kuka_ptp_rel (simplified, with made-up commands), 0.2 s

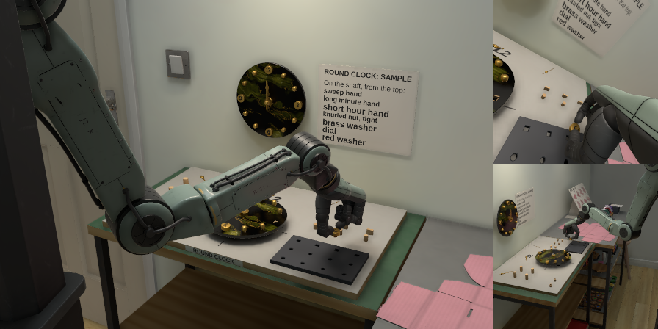R joints 49 13 92 9 -69 -15, 496 -410 917, 0 -1 -100, 82 -57 0, 7, tips 23 37 129, 24 72 130, 8 54 75, -13 51 67. Torso joints 768. Base. Camera -572 -467 1517, 90 22 -38, 23 -97 -2

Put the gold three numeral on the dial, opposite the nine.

PTP_REL {A1 1.01, A2 0.65, A3 -1.00, A4 5.95, A5 -1.66, A6 -9.58}
GRIP(0.0)
